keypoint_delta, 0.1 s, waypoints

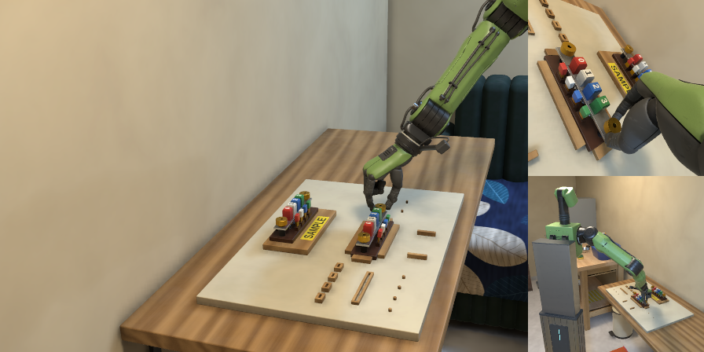R 234 601 1427, -5 100 6, -98 -4 -20, 9, tips 14 29 124, 15 64 125, 6 43 69, -10 40 61. Base. Camera 1491, -2 34 94, 100 5 0

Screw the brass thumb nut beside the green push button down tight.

R497500505492501473516502507t502509498i502490498m500500495r500501497 B500500500
